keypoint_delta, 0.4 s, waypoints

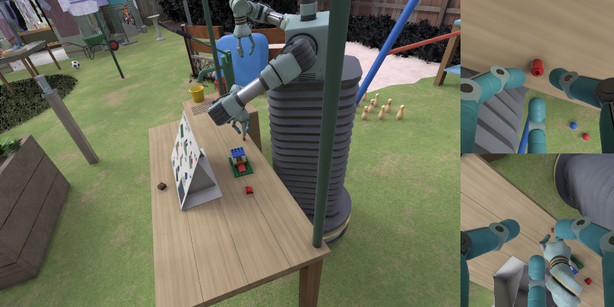R 19 382 1405, 0 100 0, 46 0 -89, 39, tips 0 -28 146, 24 14 146, -24 14 146. L -46 745 1174, 0 100 0, -93 0 36, 27, tips 0 22 147, 19 -11 146, -18 -11 146. Base. Camera 802, -10 60 79, 99 16 0

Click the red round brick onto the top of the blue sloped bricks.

Rt500500500i500500500m501500501 L500537499495500502503500499t500500500i500500500m500500500 B500500500
